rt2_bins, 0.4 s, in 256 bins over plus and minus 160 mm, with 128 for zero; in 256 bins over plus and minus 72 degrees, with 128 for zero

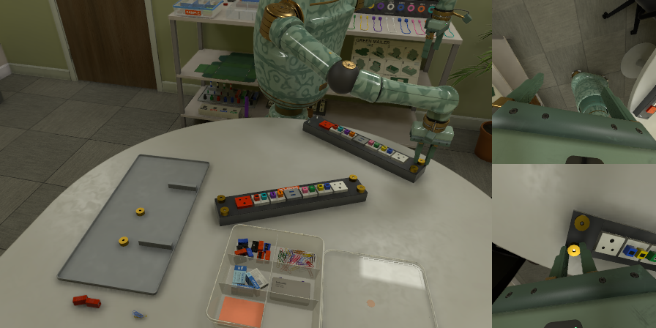R 628 -156 52, 0 0 -100, -91 -42 0, 22. L 435 293 233, 0 0 -100, 0 -100 0, 110. Base. Camera 848 -1253 763, -52 60 -61, 75 66 1

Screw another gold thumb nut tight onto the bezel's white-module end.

0 128 128 128 128 128 89 222 128 128 128 128 128 128 0 128 128 128
